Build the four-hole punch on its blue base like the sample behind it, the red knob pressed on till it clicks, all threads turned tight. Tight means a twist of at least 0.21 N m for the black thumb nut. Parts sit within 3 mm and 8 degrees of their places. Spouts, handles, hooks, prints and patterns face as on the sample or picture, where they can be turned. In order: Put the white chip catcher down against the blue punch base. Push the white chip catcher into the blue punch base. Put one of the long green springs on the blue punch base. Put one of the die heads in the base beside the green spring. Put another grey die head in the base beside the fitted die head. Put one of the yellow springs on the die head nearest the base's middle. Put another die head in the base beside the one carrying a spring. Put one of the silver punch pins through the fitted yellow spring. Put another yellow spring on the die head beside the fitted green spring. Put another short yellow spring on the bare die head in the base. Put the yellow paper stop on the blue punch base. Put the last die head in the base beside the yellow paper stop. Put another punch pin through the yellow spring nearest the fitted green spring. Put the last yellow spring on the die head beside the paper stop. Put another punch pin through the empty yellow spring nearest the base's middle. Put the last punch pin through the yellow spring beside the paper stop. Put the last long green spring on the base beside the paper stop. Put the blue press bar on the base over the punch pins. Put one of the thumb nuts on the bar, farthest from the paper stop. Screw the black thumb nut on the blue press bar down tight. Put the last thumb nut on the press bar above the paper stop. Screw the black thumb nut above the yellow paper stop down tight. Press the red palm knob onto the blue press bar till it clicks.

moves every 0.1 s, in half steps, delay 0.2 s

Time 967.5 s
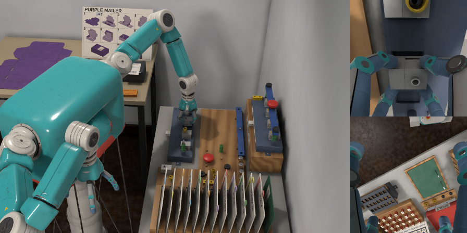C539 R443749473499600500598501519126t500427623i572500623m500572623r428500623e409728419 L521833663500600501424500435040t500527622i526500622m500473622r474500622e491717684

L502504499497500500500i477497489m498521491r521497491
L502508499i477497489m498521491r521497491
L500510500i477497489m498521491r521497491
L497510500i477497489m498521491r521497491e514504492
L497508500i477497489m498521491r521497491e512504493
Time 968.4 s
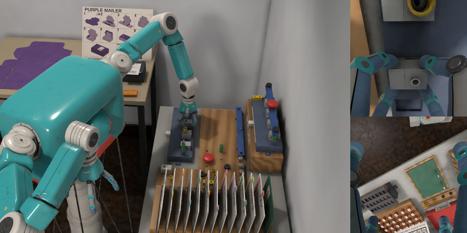C539 R443749473499600500598501519126t500427623i572500623m500572623r428500623e409728419 L522837663500600499424500435040t500527622i526500622m500473622r474500622e494719682

Lt500486495i478498490m498520492r520498492
L500498500t500493498i489498496m499510497r510498497
Lt500501500i500500501m500500501r500500501
Lt500501500i501500500m500499500r499500500
Lt500502500i502500500m500498500r498500500
Lt500503499i503500499m500497499r497500499
Lt500506500i506500500m500494500r494500500
Lt500506500i507500500m500494500r493500500
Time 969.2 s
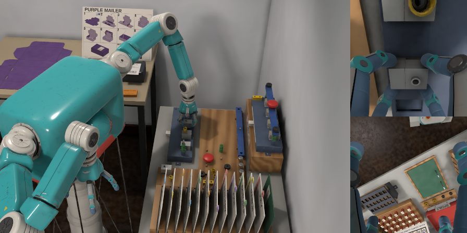C539 R443749473499600500598501519126t500427623i572500623m500572623r428500623e409728419 L522837663500600499424500435047t500530623i530500623m500470623r471500623e494719682

Lt500503500i504500500r495500500
Lt500501500m500498500r498500500
hold
hold
hold
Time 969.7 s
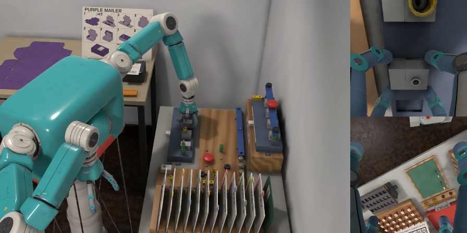C539 R443749473499600500598501519126t500427623i572500623m500572623r428500623e409728419 L522837663500600499424500435057t500535623i535500623m500465623r465500623e494719682

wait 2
L498490501
L498478501
L505462494t500492500i491500500m500509500r509500500
L514450482t500489500i489500500m500511500r512500500
L530456463500498500500t500489500i489500500m500511500r512500500
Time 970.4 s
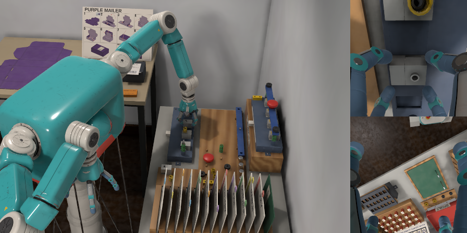C539 R443749473499600500598501519126t500427623i572500623m500572623r428500623e409728419 L522833662500600499424500435054t500533623i533500623m500466623r466500623e492716683

L553472440500496500500t500499500i497500499m500503499r503500499
L563484428500496500500t500493498i489500496m500511496r511500496
L567486422500496500500t500499500i498500500m500502500r502500500
L567486422500494500500t500493498i491500497m500509497r509500497
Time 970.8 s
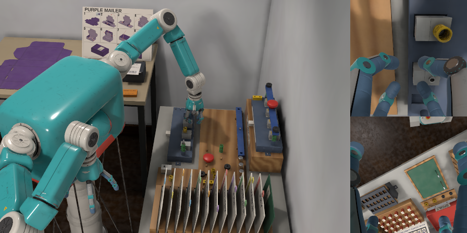C539 R443749473499600500598501519126t500427623i572500623m500572623r428500623e409728419 L533826651500600499425500434034t500524622i523500622m500477622r477500622e496717681

L565488424500494500500t500499501i501500502m500499502r499500502
L565488424500496500500t500497499i496500499m500504499r504500499e553520450
L565488424500496500500t500492497i489500495m500511495r511500495e554518442
L565486424500496500500t500498499i498500499m500502499r503500499
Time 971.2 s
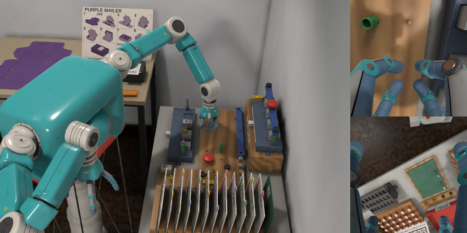C539 R443749473499600500598501519126t500427623i572500623m500572623r428500623e409728419 L548824633500600499428499431025t500520622i519500622m500481622r482500622e508723671

L565486424500496500500t500504502i506500503m500494503r494500503
L568486424499494498500t500506503
L566488425
L562488429502496499500r497500501
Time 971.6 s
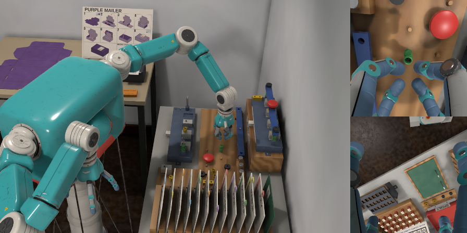C539 R443749473499600500598501519126t500427623i572500623m500572623r428500623e409728419 L563822616500600499430499428026t500520622i519500622m500481622r482500622e518728657

L557488432502496499500
L543490448500496500500
L528492467
L515494484
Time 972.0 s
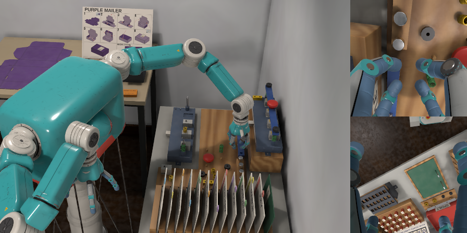C539 R443749473499600500598501519126t500427623i572500623m500572623r428500623e409728419 L575820602499600500433500426029t500521623i521500623m500479623r479500623e525733642

hold
hold
hold
hold
hold
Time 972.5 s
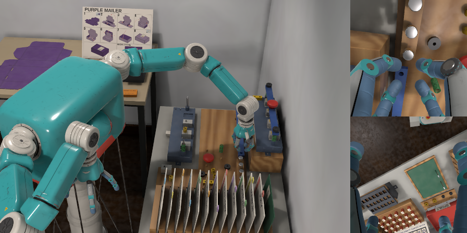C539 R443749473499600500598501519126t500427623i572500623m500572623r428500623e409728419 L577820599500600500433500426029t500521623i521500623m500479623r479500623e526734639

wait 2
L497508502
L497520502
L498536501499498498500e502518489
L500550500
L498550501
